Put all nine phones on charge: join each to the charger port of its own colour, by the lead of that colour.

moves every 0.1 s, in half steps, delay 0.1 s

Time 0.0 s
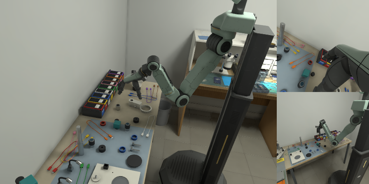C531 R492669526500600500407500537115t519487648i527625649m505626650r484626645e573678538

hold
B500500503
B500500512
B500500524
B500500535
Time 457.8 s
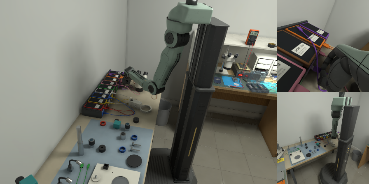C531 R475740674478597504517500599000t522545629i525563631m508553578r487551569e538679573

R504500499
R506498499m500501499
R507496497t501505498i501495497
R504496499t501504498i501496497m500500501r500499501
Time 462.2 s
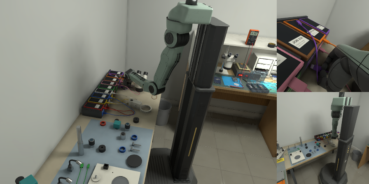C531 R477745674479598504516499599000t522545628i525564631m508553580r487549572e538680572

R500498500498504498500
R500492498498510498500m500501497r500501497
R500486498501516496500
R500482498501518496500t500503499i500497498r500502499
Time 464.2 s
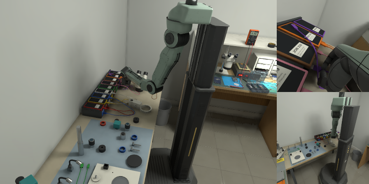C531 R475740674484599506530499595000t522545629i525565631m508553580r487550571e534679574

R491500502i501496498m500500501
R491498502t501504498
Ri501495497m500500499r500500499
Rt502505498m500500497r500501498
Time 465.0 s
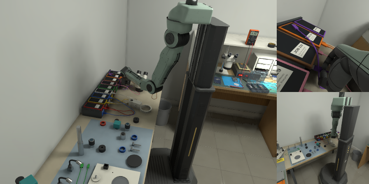C531 R475740674483598506530500595000t521545628i525564631m508553576r487551568e534678574

R508502500492502500500
R506500501485504505500t502504498i501495497
R502500500478504508500t501502499i500497498m500500501
R500500500474504509500m500499502r500499502
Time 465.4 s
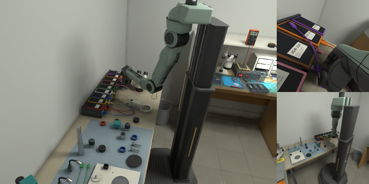C531 R476741673480598496532511594000t521545628i525564631m508554576r487551568e534677577

R500502500474504509500t501503499m500499503
R502502500476504509500i501496498r500499502
R502500500480502508500
R500500500487502505500m500500501r500500501
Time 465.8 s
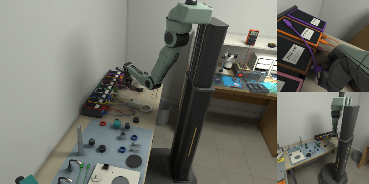C531 R476741673473594479533530590000t521545628i525564631m508553579r487550570e532675584

Rm500500501
Rr500500501
R500498500
hold
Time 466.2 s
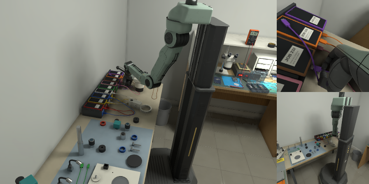C531 R476741672472593476533532589000t521545628i525564631m508553580r487550571e532675585

hold
R498500502
R493498503
R491498502
R491500502
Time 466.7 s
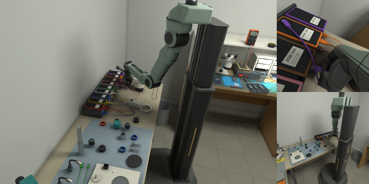C531 R475741673472593477533532589000t521545628i525564631m508553580r487550571e531674586

R494500501
hold
Rt502504499i501495498m500500499r500500499
Rt502505498i501495497m500500498r500501498
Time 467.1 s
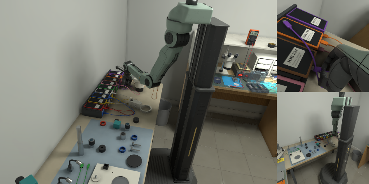C531 R475741673472593477533532589000t521545628i525564631m508553580r487550571e531674586

Rt502506498i501494497m500501497r500501497
R502500500t502506497
R506500499500502502500m500500498
R507502497500504508500m500500499r500501499
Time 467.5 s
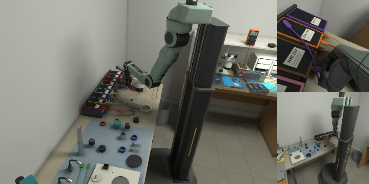C531 R475741673472593477533532589000t521545628i525564631m508554577r487551568e532674585

R505500497499504514500t502504498i501495497
R502500498499504516500t501502499i500497498m500500501r500500501
R502500500500504512500m500499502r500499502
R500500500501504506500m500499503r500499503
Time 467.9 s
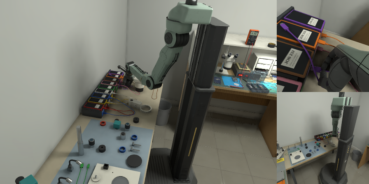C531 R475741673462590477533536587000t521545628i525564631m508554577r487552568e535676583

R500500500r500499502
R500500498
hold
hold
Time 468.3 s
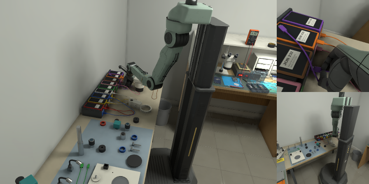C531 R475741673460589478534536587000t521545628i525564631m508553579r487550571e535676583

R500500500m500500501r500500501
R500500500496500501500
R500498502489500502500
R500498502485500503500
R500498502485500503500
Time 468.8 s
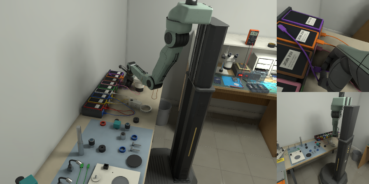C531 R475740673460588473533541585000t521545628i525564631m508553580r487550572e534675586

R500498502489500502500
hold
R500500498498500500500
hold
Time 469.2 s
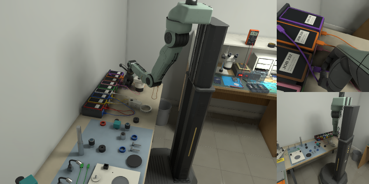C531 R475740673459585468533547582000t521545628i525564631m508553580r487550572e534674589

hold
hold
R500498502
R499498504
R497498504
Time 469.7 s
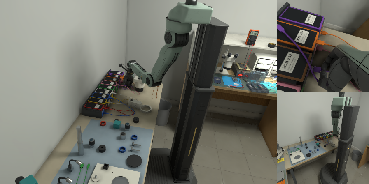C531 R475740673459585468533547582000t521545628i525564631m508553580r487550572e533673589

R494500501
R492500500
R491500502
hold
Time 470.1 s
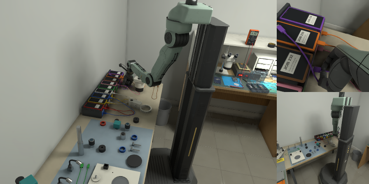C531 R474740673459585468533547582000t521545628i525564631m508553580r487550572e533673590

R496498501t502504499i501496498
Rm500500499r500500499
Rt503505498i501495497m500501498r500500498
Rt503506498i501493497r500501497
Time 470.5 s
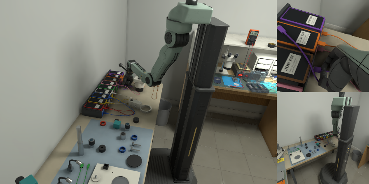C531 R474740673459585468533547582000t520545628i525564631m508553580r487550571e533673590

R494500501t503510496i502490495
R490500500t503511495i502489494m500500498
R488500498r500500499
R486500497
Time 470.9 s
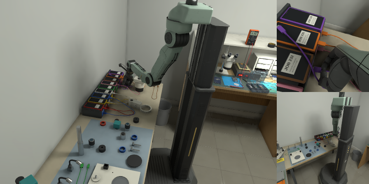C531 R474740673459585468533547582000t520546628i525564631m508554577r487551569e533673590

hold
R487498502m500500499
hold
hold
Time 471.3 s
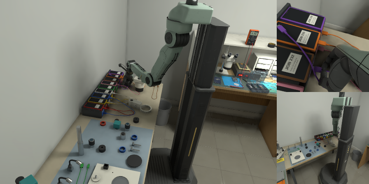C531 R474740673458585468533547581000t520546628i525564631m508554576r487551568e532673590

R484498501
R479498502
R475498503
R473498503
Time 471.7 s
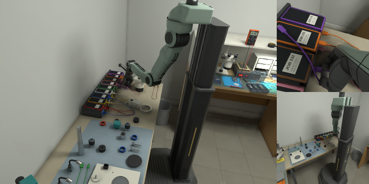C531 R473740673458585468534547581000t519547628i525564631m508554576r487551568e532673590

R473498503
R473496503
R473496503
hold
